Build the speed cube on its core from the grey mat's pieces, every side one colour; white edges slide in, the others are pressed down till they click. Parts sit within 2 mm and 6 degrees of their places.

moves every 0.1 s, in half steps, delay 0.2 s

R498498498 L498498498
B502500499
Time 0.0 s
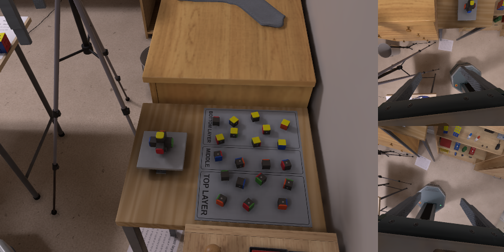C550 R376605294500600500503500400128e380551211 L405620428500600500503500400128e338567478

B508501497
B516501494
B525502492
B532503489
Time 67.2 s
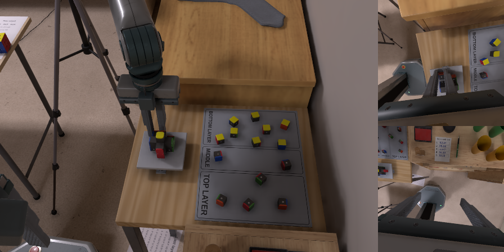C550 R447605276500600500483500401128e434551193 L471677392500600500600500491027e438588467

L498498498
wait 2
L499500510
L500500520
L501500524
L498498520
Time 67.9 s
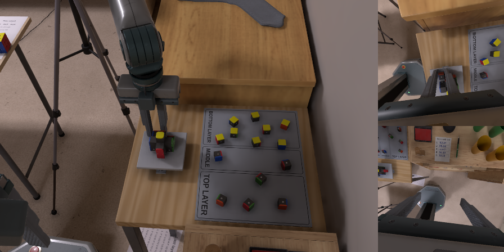C550 R447605276500600500483500401128e434551193 L471677392500600500600500491024e437588468

hold
L499498506
hold
hold
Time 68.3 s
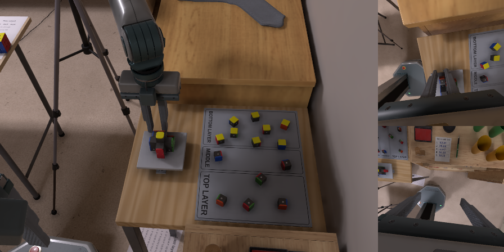C550 R447605276500600500483500401128e434551193 L471677395500600500600500491024e435587469

hold
L498498498500500500476
hold
hold
hold
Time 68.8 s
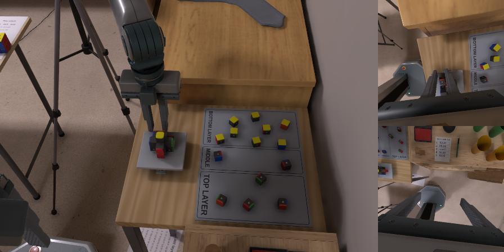C550 R447605276500600500483500401128e434551193 L471677396500600500600500491010e435587469

L497498494
L497498488
L496496482
L496496480
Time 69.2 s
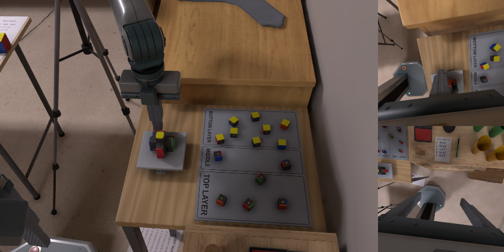C550 R447605276500600500483500401128e434551193 L471678395500600499600500491000e435587469

L495498478
L496498480
L496498484
L497498488
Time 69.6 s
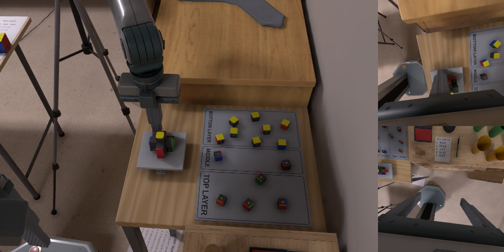C550 R447605276500600500483500401128e434551193 L471677392500600499600500491000e437588468

hold
hold
L498494500
L498486502
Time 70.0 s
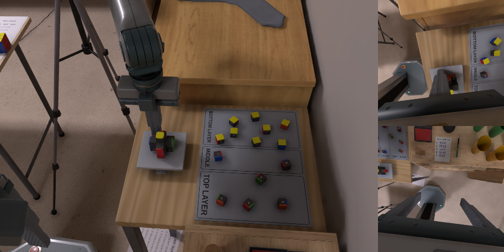C550 R447605276500600500483500401128e434551193 L471677391500600500600500491000e438589467

L497478504
L494470503
L492472499
L491478493
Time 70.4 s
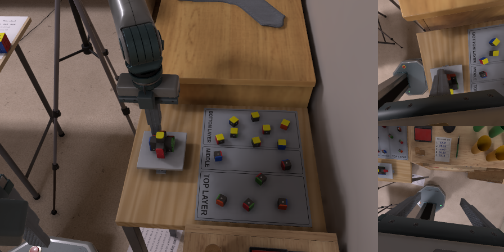C550 R447605276500600500483500401128e434551193 L471676391500600500600500491000e438588467

L490488487
L494496481
L495502478
L496506482
